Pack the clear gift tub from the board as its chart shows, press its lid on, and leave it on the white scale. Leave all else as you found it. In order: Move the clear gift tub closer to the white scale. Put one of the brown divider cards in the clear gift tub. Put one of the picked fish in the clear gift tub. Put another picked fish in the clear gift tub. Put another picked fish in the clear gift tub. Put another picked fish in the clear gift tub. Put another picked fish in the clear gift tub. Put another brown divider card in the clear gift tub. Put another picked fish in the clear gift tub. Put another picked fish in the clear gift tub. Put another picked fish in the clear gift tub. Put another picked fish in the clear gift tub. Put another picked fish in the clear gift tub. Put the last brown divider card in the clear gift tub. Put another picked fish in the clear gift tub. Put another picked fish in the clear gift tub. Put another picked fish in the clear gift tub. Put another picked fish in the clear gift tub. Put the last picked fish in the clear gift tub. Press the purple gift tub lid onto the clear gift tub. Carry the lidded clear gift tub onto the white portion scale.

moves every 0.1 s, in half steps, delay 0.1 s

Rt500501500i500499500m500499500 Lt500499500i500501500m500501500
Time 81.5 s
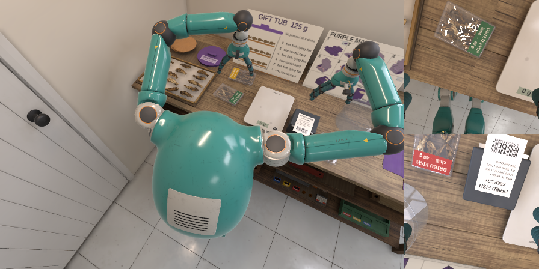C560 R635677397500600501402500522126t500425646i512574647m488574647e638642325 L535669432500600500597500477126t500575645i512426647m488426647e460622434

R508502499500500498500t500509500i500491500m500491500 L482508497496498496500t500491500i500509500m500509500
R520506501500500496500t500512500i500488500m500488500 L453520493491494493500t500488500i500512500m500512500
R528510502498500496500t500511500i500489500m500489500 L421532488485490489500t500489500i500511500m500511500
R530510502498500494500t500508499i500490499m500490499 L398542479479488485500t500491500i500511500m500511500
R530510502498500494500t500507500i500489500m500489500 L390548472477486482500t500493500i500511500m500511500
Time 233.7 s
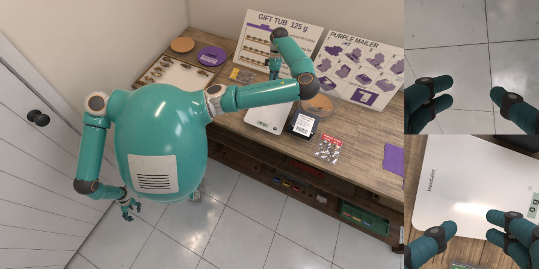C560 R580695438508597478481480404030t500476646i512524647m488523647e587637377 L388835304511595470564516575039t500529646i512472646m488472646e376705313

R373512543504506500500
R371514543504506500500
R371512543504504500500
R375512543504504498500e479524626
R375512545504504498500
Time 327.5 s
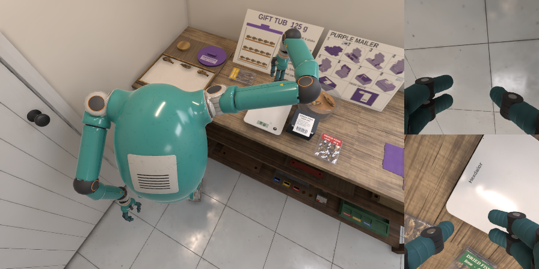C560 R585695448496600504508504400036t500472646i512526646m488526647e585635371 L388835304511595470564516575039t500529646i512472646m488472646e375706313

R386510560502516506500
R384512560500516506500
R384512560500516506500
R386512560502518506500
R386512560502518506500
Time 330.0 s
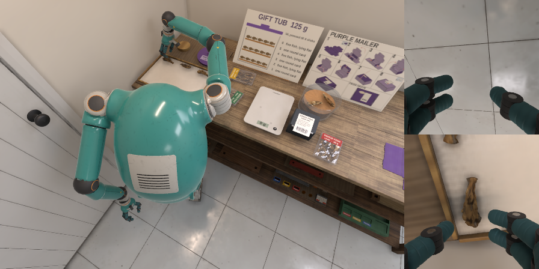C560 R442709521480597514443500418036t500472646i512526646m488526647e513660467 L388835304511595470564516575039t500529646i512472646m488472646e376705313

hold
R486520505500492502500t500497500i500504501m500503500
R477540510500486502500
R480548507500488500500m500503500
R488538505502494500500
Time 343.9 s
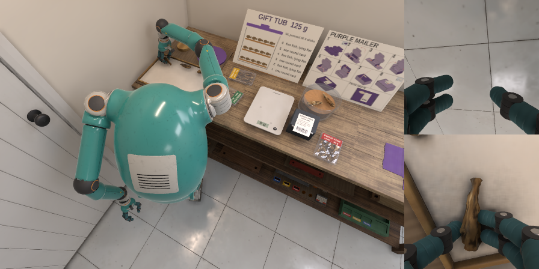C560 R437722521490599508433499425015t500483645i512514647m488517646e498665466 L388835304511595470564517575039t500529646i512472646m488472646e376706313

R564444473502506500500
R595462461500508500500
R615480452498508498500t500507498i500493498m500496499
R623490447498508498500i500492497
R623490447500510498500t500508497m500495499
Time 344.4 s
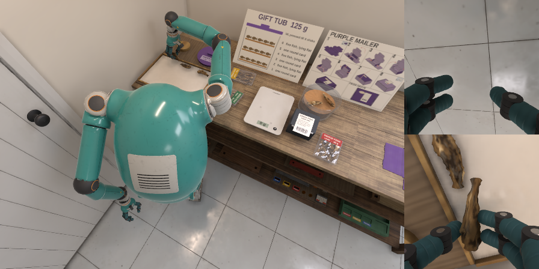C560 R456708513491599510430501429015t500483645i512514647m488517646e523659467 L388835304511595470564516575039t500529646i512472646m488472646e376705313

R623490447500510498500
R623490447498508498500
R621490447498508500500
R623490447500510500500e605480424
R621490447500510498500
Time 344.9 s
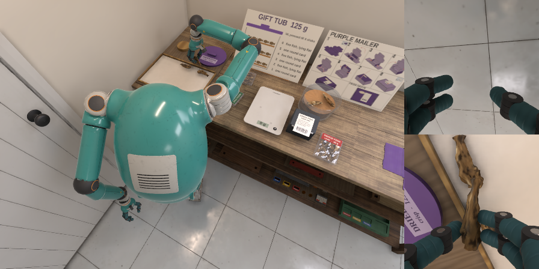C560 R489705500493599512424502435015t500483645i512514647m488517646e556657454 L388835304511595470564516575039t500529646i512472646m488472646e376705313

R623488447500510498500
R623490449500508498500
R621488449500508498500t500506498i500493498m500496499
R621488447500508498500t500505498i500494498m500497499
R621488447500510498500
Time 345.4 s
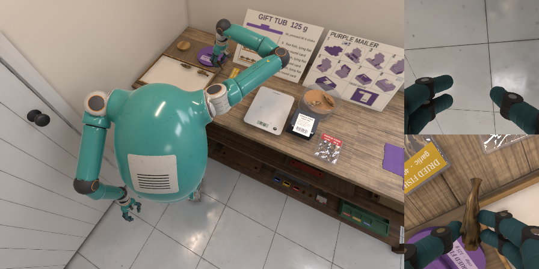C560 R522702486495599514419504442015t500483645i512514647m488517646e580651428 L388835304511595470564516575039t500529646i512472646m488472646e376705313

R623490449500510498500
R621488449500508500500
R621488447500508500500
R621490447502510498500e501466396
R621490449502510498500
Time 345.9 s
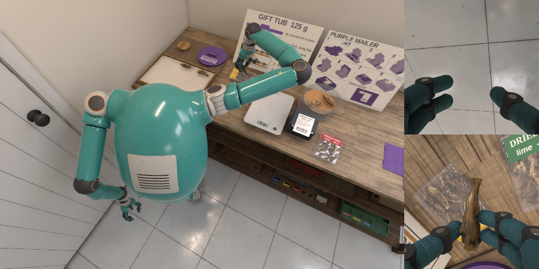C560 R555699472497599515414505449015t500483645i512514647m488517646e588641396 L388835304511595470564516575039t500529646i512472646m488472646e376705313

R621488449502508498500
R623488449500508498500
R623490447500510498500
R621490449502510498500e488494451
R621490449502510498500e491500463
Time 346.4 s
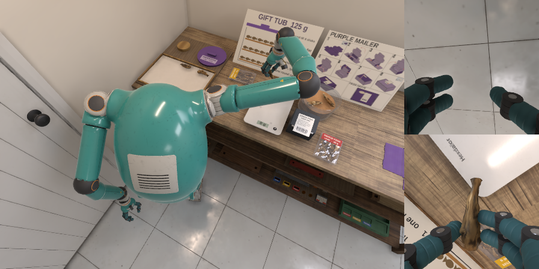C560 R585696460499599516411507455015t500483645i512514647m488517646e586635375 L388835304511595470564516575039t500529646i512472646m488472646e376705313

R621490449502508498500e494500474
R621494447502508498500e499504486
R621496447502510498500
R619500449502510498500
R617502450502508498500t500507498m500496498
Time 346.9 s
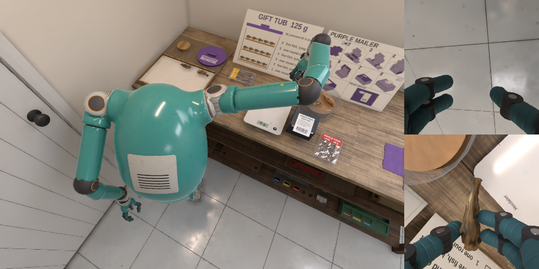C560 R622694445502598518407508464015t500483645i512514647m488517646e585635369 L388835304511595470564517575039t500529646i512472646m488472646e376706313

R611504452502508498500i500492497m500495498
R587502462500506498500t500508498
R560500476500504498500
R531500488
R510500497500502498500t500505498i500494498m500497499
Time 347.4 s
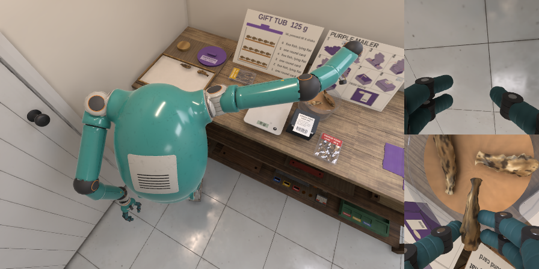C560 R647695434503598519405509470015t500483645i512514647m488516646e587638376 L388835304511595470564516575039t500529646i512472646m488472646e376706313

hold
hold
R498522502
R498542504e502510496
R498548506e504512500
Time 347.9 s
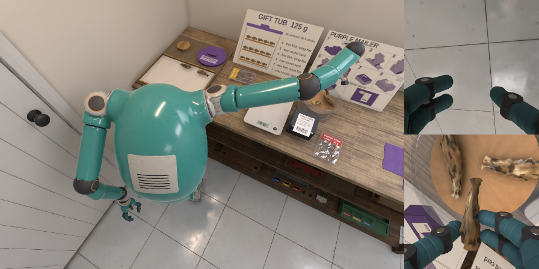C560 R649696434504598519405510471015t500482645i512514647m488517646e587638377 L388835304511595470564516575039t500529646i512472646m488472646e375705313

R500542506502500498500e502508498
R498536502
R500528502
R500524502
R500522502
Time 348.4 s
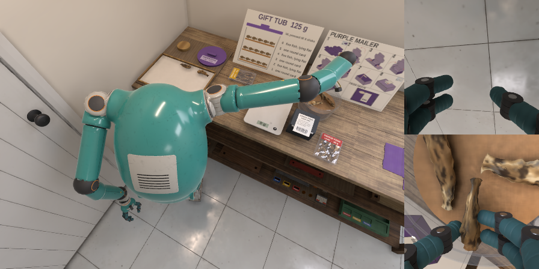C560 R648707435505598520405511471015t500482645i512514647m488517646e588640377 L388835304511595470564516575039t500529646i512472646m488472646e376706313

hold
R500504500
hold
hold
hold
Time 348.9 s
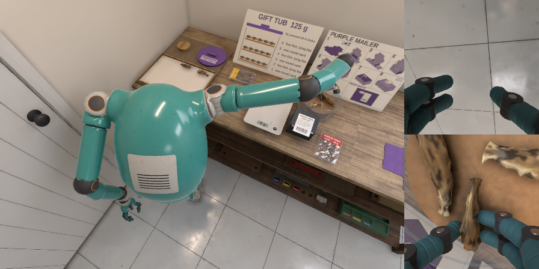C560 R648710435505598520405511471015t500482645i512514647m488517646e588641377 L388835304511595470564516575039t500529646i512472646m488472646e376705313

hold
hold
hold
Rt500504499i500496499m500498500
Rt500501500i500499500m500499500
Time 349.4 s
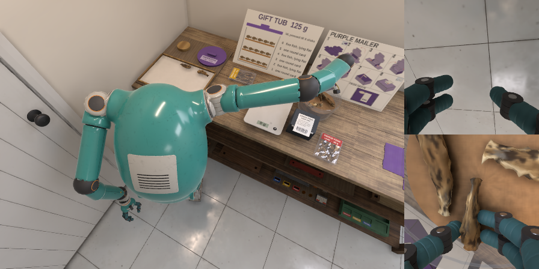C560 R648710435505598520405511471015t500482645i512514647m488517646e588641377 L388835304511595470564516575039t500529646i512472646m488472646e376705313

Rt500499500i500501500m500501500
Rt500498500i500502500m500502500
Rt500497500i500504500m500504500
Rt500496500i500506500m500505500
Rt500493500i500513500m500506500
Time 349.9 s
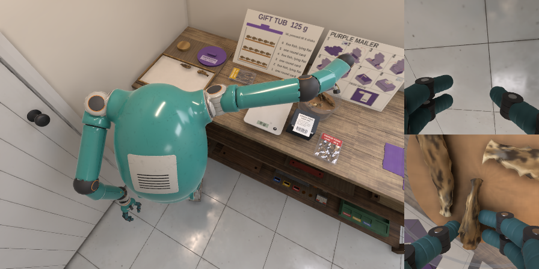C560 R648710435505598520405511471021t500479646i512515647m488519646e588641377 L388835304511595470564516575039t500529646i512472646m488472646e376706313

Rt500495500i500514500
Ri500513500
Ri500511500m500502500
R498496500
R498476500
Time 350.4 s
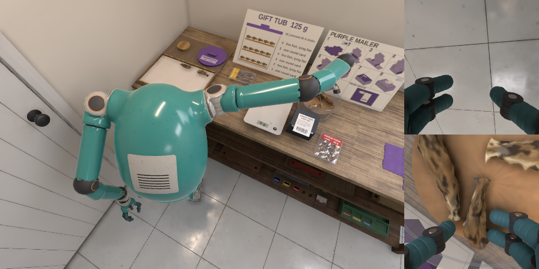C560 R648710435505598520405511471035t500474646i512528646m488525646e588641377 L388835304511595470564516575039t500529646i512472646m488472646e376706313

R498454500i500500501
R490432497500498500500i500495501
R472426500498496500500i500494501
R431450519496490500500i500495500e488484467
R397480539496484498500e487486465
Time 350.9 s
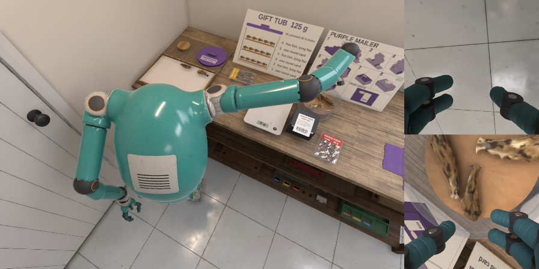C560 R645696435505598520405511469035t500474646i512528647m488525646e587638374 L388835304511595470564516575039t500529646i512472646m488472646e376705313

R383494546496482498500e488486473
R381496547494482498500e493490486
R379500547494480500500
R379506549494480500500
R381512549494482500500
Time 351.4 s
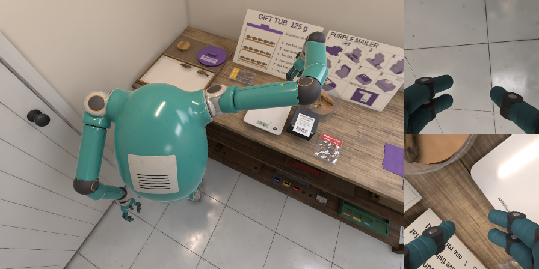C560 R611694447504599515413511452034t500474646i512526647m488525646e584634368 L388835304511595470564517575039t500529646i512472646m488472646e375705313

R381514549496482500500e510508531
R381516547496480500500e513514541
R381516549496480500500e514516555
R381518547494480500500
R381516547494480500500
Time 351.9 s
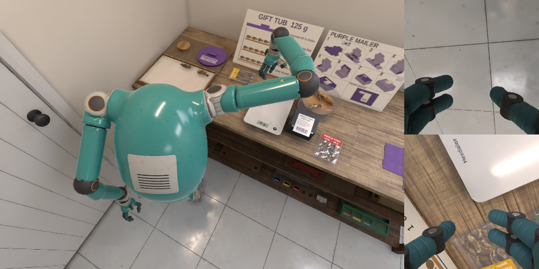C560 R579698460503599511423509437034t500474646i512526647m488525646e587636378 L388835304511595470564516575039t500529646i512472646m488472646e376706313

R383516546494482500500
R381518549496482500500
R381518549496482500500
R383516546496480500500e484538615
R383518546494480500500e472536618
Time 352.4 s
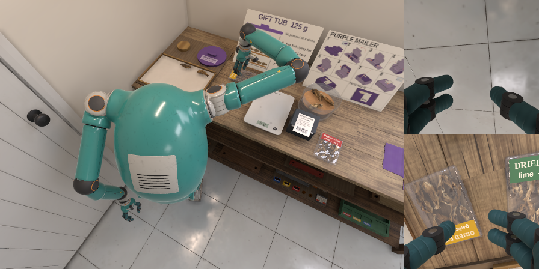C560 R547702472502600507435506424034t500474646i512526647m488525646e588645404 L388835304511595470564517575039t500529646i512472646m488472646e375706313

R381516547494482500500e460538619
R381518547496482502500e444536618
R383516548496480502500e436530609
R385516546496482500500
R395516542496484500500
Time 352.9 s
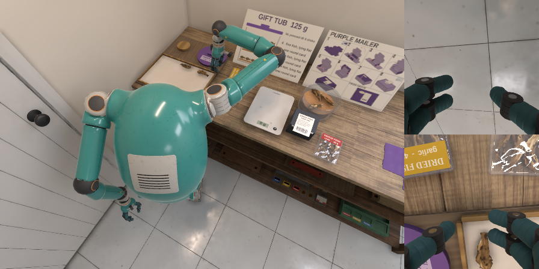C560 R518706483501600502448502414034t500474646i512526647m488525646e575654436 L388835304511595470564516575039t500529646i512472646m488472646e375706313

R418512532498486502500
R447508520500490502500
R475504510
hold
R500500500500500500500
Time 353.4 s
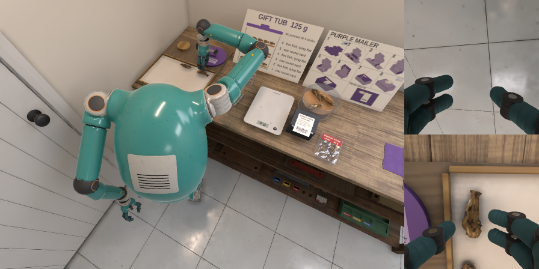C560 R498709490500600500458500409034t500474646i512526647m488525646e561659450 L388835304511595470564516575039t500529646i512472646m488472646e375706313

hold
R496504500498500498500t500496500i500504500m500504500
R484522505495500490500
R472540508493500482500m500504500
R476544506493500484500
R486538503495500490500
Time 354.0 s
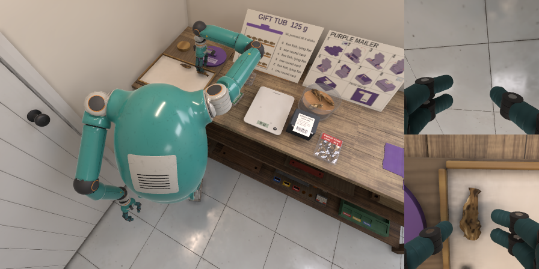C560 R496714491507600497458500409041t500470646i512529647m488529646e555661455 L388835304511595470564517575039t500529646i512472646m488472646e375706313

R496524498
R498510496
R498506496
R498510496
R500518498
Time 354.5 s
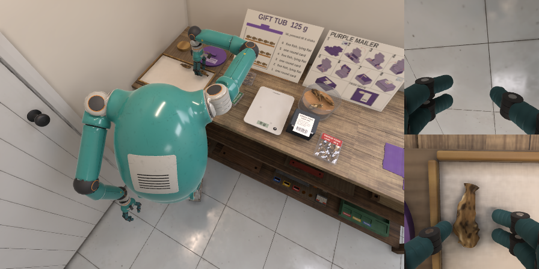C560 R494719491511599495458500409042t500470646i512530647m488529646e552663457 L388835304511595470564516575039t500529646i512472646m488472646e376705313

R500522498
R500514500
hold
hold
Rt500502500i500499500m500501501
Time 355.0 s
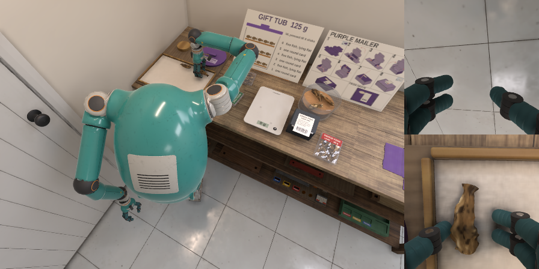C560 R494722491511599495458500409042t500470646i512530647m488529646e552665457 L388835304511595470564516575039t500529646i512472646m488472646e376705313

Rt500506500i500495500m500496501
hold
Rt500506500i500495500
Rt500506500i500495500m500496501
R500506502t500506500i500495500m500495500
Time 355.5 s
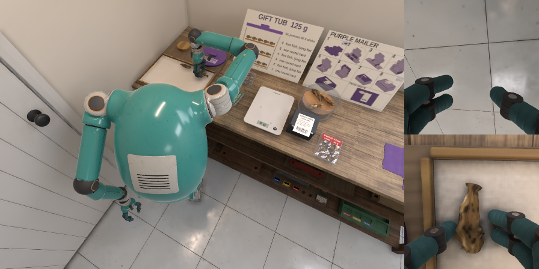C560 R494722490511599494458500409033t500476646i512525647m488528646e552665457 L388835304511595470564516575039t500529646i512472646m488472646e376706313

Rt500506500i500495500
Rt500506500i500495500m500495500
Rt500506500i500495500
Rt500506500i500495500m500495500
Rt500501500i500499500m500499500
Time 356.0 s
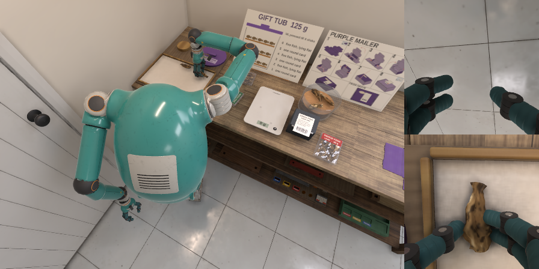C560 R493722490511599494458499409021t500484646i512519647m488528647e552665457 L388835304511595470564516575039t500529646i512472646m488472646e376706313

Rt500504498i500497499m500496499
Rt500506497i500494498m500494499
Rt500509496i500492497m500492498
Rt500507497
R502488502t500507497i500492497m500492498
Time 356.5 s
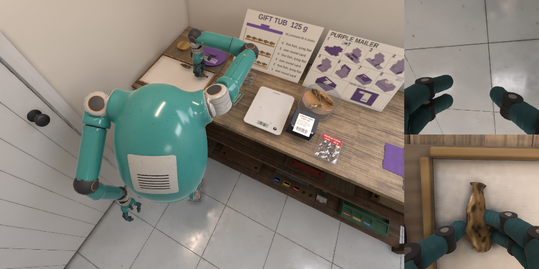C560 R493722490511599494458499409018t500487645i512518647m488527646e552665457 L388835304511595470564516575039t500529646i512472646m488472646e376706313

R502462502m500492499
R516442493502494500500t500506498i500493498m500495500
R539436481500482502500t500505498i500494498m500497500
R570448469500470504500e565462451
R597466457498458504500
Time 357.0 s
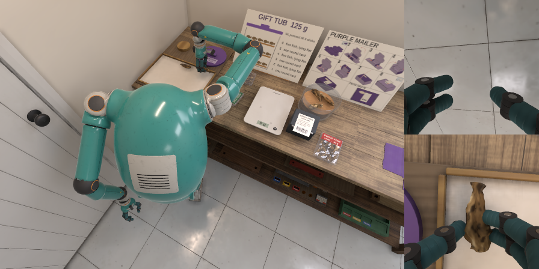C560 R499711488511599496466500406018t500486645i512518646m488525646e555660454 L388835304511595470564516575039t500529646i512472646m488472646e376705313

R611480450498452504500
R613484448498450504500
R613482448498450504500t500507498m500496499
R613484448498448504500t500508497i500493498m500495499
R613484448500448504500
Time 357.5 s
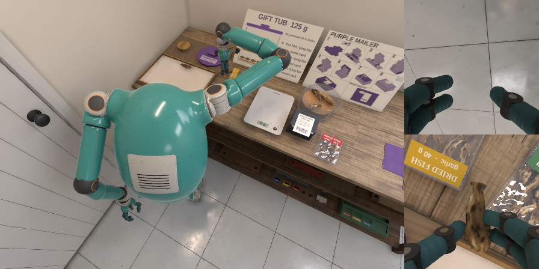C560 R529705475508600500511499401018t500486645i512518646m488525646e579653430 L388835304511595470564516575039t500529646i512472646m488472646e376705313

R613482448500450502500
R613482448500450502500
R613484450500450502500
R615484450502448502500e497460380
R615482448502448500500
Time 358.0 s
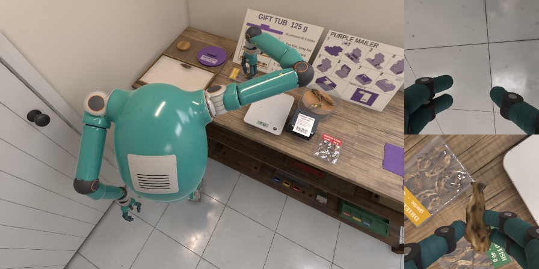C560 R560701461505600504555501416018t500486645i512518646m488525646e588641395 L388835304511595470564516575039t500529646i512472646m488472646e376705313

R613482448502448500500
R613484450502448500500
R615484450504448500500e483492431
R613484448504448498500e486498443
R615486448504448498500e491504457
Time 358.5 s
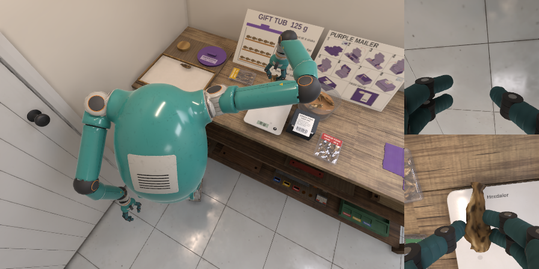C560 R591696448502600509587503451018t500486645i512518646m488525646e585634370 L388835304511595470564516575039t500529646i512472646m488472646e376706313

R615490448504448498500e494508470
R615494448504448496500e499512480
R613498448504448496500e503514492
R611500450506450496500e508516503
R607502452504450496500t500506498e511518515
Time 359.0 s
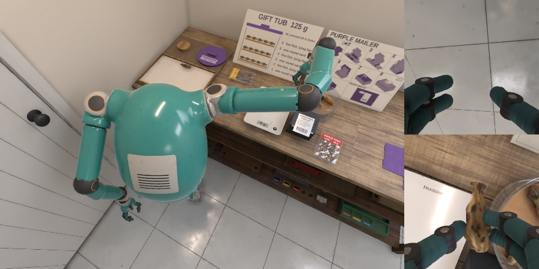C560 R622694434498599513600502496018t500486645i512518646m488525646e584637363 L388835304511595470564517575039t500529646i512472646m488472646e376705313

R591502459504458494500t500507497i500492497
R566502471504470496500
R537500483502482496500
R514500493t500505498i500495498m500497499
R502500500
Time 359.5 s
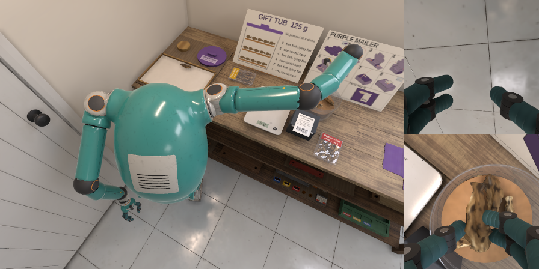C560 R640694426497599515597499524018t500486645i512518646m488525646e586640367 L388835304511595470564517575039t500529646i512472646m488472646e376705313

hold
hold
R498514500
R494534500
R492548501500502500500
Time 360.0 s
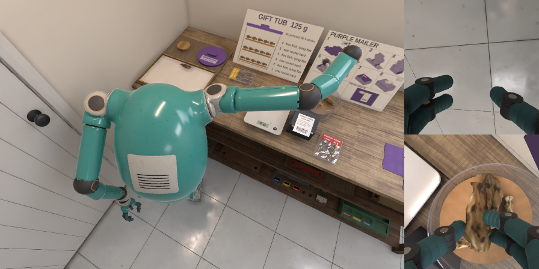C560 R640697426498599515597498525018t500486645i512518646m488525646e586640367 L388835304511595470564516575039t500529646i512472646m488472646e376705313

R494548502
R496542500
R496534500
R496526500
R498524500
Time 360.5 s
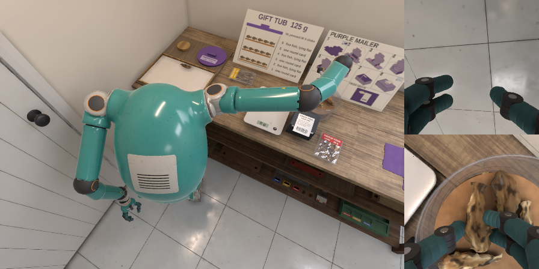C560 R639708426498599515597498524018t500486645i512518646m488525646e586641366 L388835304511595470564516575039t500529646i512472646m488472646e376705313

R498518500e502510498
hold
hold
hold
hold
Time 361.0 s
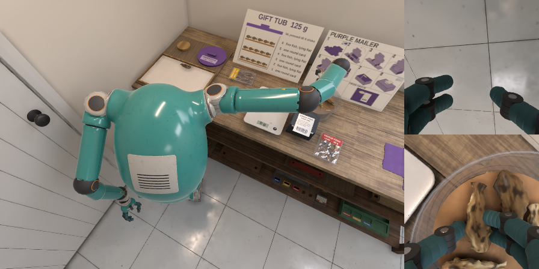C560 R638711426498599515597498524018t500486645i512518646m488525646e587643366 L388835304511595470564516575039t500529646i512472646m488472646e376706313

Rt500503499i500496499
Rt500501500i500499500m500499500
Rt500499500i500501500m500501500
Rt500498500i500502500m500503500
Rt500496500i500504500m500504500
Rt500494500i500505500m500505500
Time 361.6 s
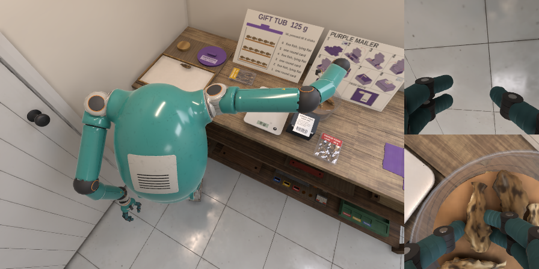C560 R638711426498599515597498524021t500485645i512519647m488527646e587643366 L388835304511595470564516575039t500529646i512472646m488472646e376705313

Rt500486500i500507500m500507500
Rt500485500i500505500m500507500
Rt500485500m500506500
Rt500489500
R500496500t500497500m500496500
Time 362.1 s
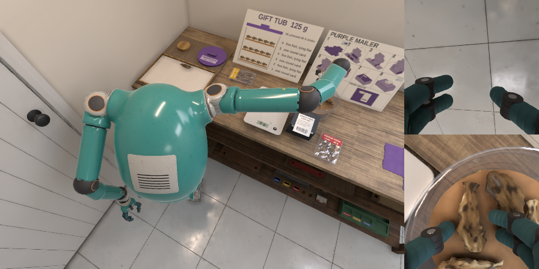C560 R638711426498599515597498524042t500471645i512526647m488534646e587643366 L388835304511595470564516575039t500529646i512472646m488472646e375705313

R500478500t500502500
R500454502500502500500
R498430502500504500500t500504500m500496500
R487424509498510502500t500500501m500500501
R448446528496524502500t500503500i500497500m500497500
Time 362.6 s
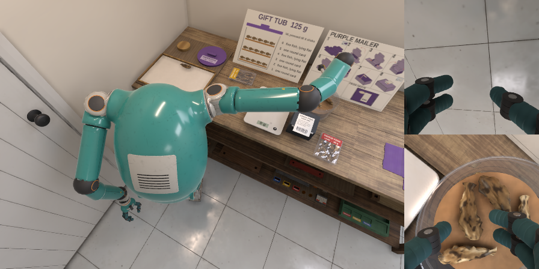C560 R638704426498599515597498523042t500469645i512527647m488531646e586641365 L388835304511595470564516575039t500529646i512472646m488472646e376705313

R409476547496538502500t500501500i500501500m500497500e489484483
R390490554496544502500t500503499i500498499e491488485
R386496556494546502500t500501500i500502500e494486498
R386500556494546502500i500501500e499486514
R388504556496546502500e504490524
